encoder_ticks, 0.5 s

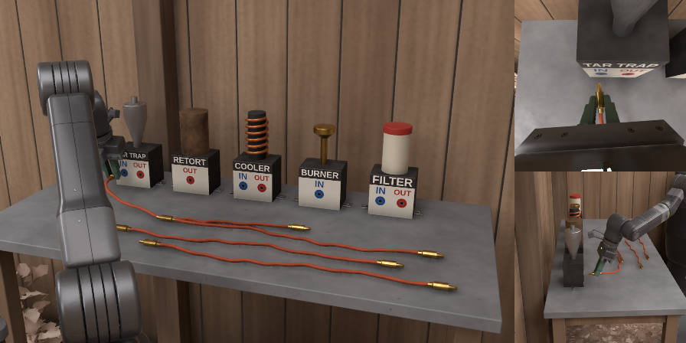R joints -66 57 46 -14 58 38, 471 640 55, 33 21 -92, 54 -84 0, 14. Torso joints 345. Base. Camera -311 -729 589, 66 68 -33, 71 -70 -1
1302,2702,2571,1884,2707,2486,14,345,0,0,2048

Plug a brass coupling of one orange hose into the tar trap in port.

1302,2728,2534,1864,2734,2553,0,345,0,0,2048
